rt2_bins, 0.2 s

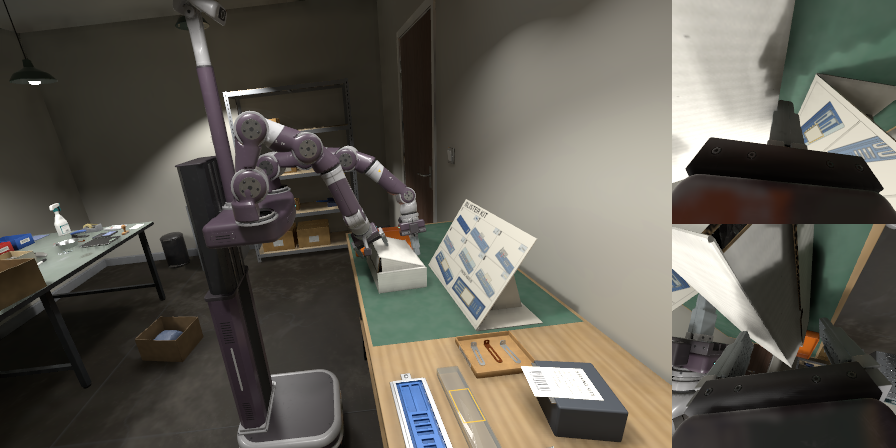R 433 -9 124, 31 55 -78, -92 -2 -38, 94. L 605 10 79, 9 -31 -95, 100 2 9, 0. Base. Camera 304 -1129 618, 0 95 -32, 99 -3 -11

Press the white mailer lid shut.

0 122 128 112 128 128 128 0 128 128 128 128 128 128 255 128 128 128
